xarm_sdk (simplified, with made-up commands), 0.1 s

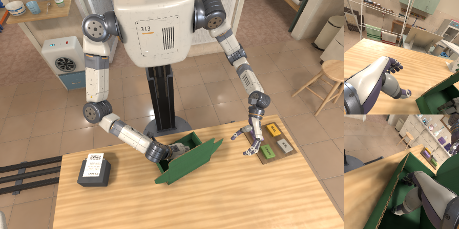R 418 0 817, 0 1 -100, -31 95 0, 81, tips 15 0 125, 21 99 126, 5 93 125, -12 97 122, -28 97 106. L 490 276 963, 24 -76 -61, -95 -30 0, 69, tips 15 -5 125, 21 -89 126, 4 -89 125, -13 -90 122, -27 -90 109. Base. Camera 804 -64 1762, -56 8 -82, 19 98 -4
right.set_servo_cartesian([417.8, -0.2, 816.6, 179.7, 0.1, -161.9])
right.set_gripper_position(715)
right.move_thumb(15.3, 0.2, 124.5)
right.move_index(20.7, 98.5, 125.5)
right.move_middle(4.6, 93.4, 124.6)
right.move_ring(-12.2, 96.9, 121.8)
right.move_little(-28.2, 97.1, 106.1)
left.set_servo_cartesian([489.8, 275.9, 963.3, -179.7, -52.6, -72.7])
left.set_gripper_position(607)
left.move_thumb(15.1, -5.4, 124.8)
left.move_index(21.1, -88.8, 125.7)
left.move_middle(4.0, -89.2, 125.4)
left.move_ring(-12.7, -90.3, 121.8)
left.move_little(-26.7, -89.9, 108.9)
base.move(0.0, 0.0, 0.0)

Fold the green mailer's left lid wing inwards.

right.set_servo_cartesian([418.3, -2.5, 809.6, 180.1, 0.0, -162.0])
right.set_gripper_position(741)
right.move_thumb(15.0, -2.2, 123.8)
right.move_index(20.7, 95.5, 125.5)
right.move_middle(3.8, 95.8, 125.2)
right.move_ring(-12.2, 96.7, 121.8)
right.move_little(-27.3, 97.7, 105.9)
left.set_servo_cartesian([516.7, 249.9, 963.4, -180.0, -53.0, -72.0])
left.set_gripper_position(615)
left.move_thumb(15.3, -4.6, 124.7)
left.move_index(21.1, -89.1, 125.7)
left.move_middle(3.9, -89.5, 125.4)
left.move_ring(-12.7, -90.1, 121.8)
left.move_little(-27.1, -91.9, 108.1)
